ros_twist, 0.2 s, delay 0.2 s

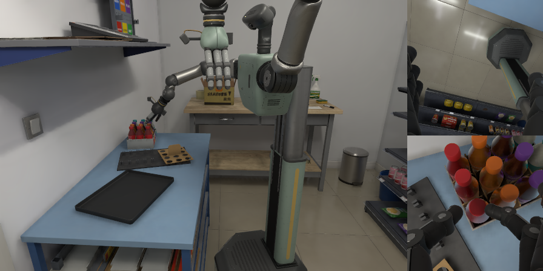R 629 -450 186, 58 -28 -77, -43 -90 1, 25, tips 0 -24 144, 23 78 145, 0 19 146, -23 77 145. L 385 456 541, 0 0 -100, 0 -100 0, 126, tips 0 76 145, 23 -74 147, 0 -74 147, -23 -74 147. Base. Camera 539 1220 636, -15 -93 -32, -99 16 -1

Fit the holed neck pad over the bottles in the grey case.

right_twist: {linear: {x: -0.149, y: 0.208, z: -0.007}, angular: {x: 0.04, y: 0.48, z: 0.65}}
right_gripper: {position: 0.028}
right_thumb: {thumb_x: 0.000, thumb_y: -0.002, thumb_z: 0.005}
right_index: {index_x: 0.000, index_y: 0.034, index_z: -0.025}
right_middle: {middle_x: 0.000, middle_y: 0.000, middle_z: 0.000}
right_ring: {ring_x: 0.000, ring_y: 0.031, ring_z: -0.024}
left_twist: {linear: {x: 0.000, y: 0.000, z: 0.000}, angular: {x: 0.00, y: 0.00, z: 0.00}}
left_gripper: {position: 0.126}
left_thumb: {thumb_x: 0.000, thumb_y: 0.000, thumb_z: 0.000}
left_index: {index_x: 0.000, index_y: 0.000, index_z: 0.000}
left_middle: {middle_x: 0.000, middle_y: 0.000, middle_z: 0.000}
left_ring: {ring_x: 0.000, ring_y: 0.000, ring_z: 0.000}
cmd_vel: {linear: {x: 0.000, y: 0.000}, angular: {z: 0.00}}
